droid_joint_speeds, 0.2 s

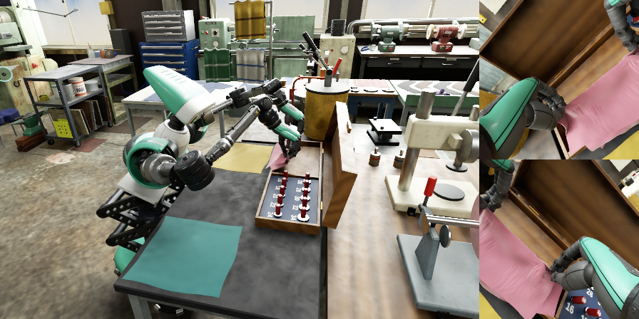R joints 137 40 -81 97 80 -87 52, 633 -105 82, 0 0 -100, 100 10 0, 0, tips 14 37 125, 23 50 125, 7 52 126, -10 42 56, -22 42 51. L joints 135 36 -80 91 82 -83 42, 648 79 79, -1 0 -100, -97 25 1, 0, tips 16 -48 121, 23 -57 126, 5 -55 125, -10 -43 56, -22 -42 51. Torso joints 40. Base. Camera 633 -1125 606, -16 87 -47, 99 16 -3

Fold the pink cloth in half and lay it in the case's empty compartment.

[-0.11, -0.06, -0.04, -0.17, -0.10, 0.13, -0.10, 1.00, 0.000, 0.000, 0.000, 0.000, 0.000, 0.000, 0.000, 0.000, 0.000, 0.000, 0.000, 0.000, 0.000, 0.000, 0.000, -0.10, -0.10, -0.03, -0.19, -0.08, 0.11, -0.09, 1.00, 0.000, 0.000, 0.000, 0.000, 0.000, 0.000, 0.000, 0.000, 0.000, 0.000, 0.000, 0.000, 0.000, 0.000, 0.000, 0.000, 0.000, 0.000, 0.00]
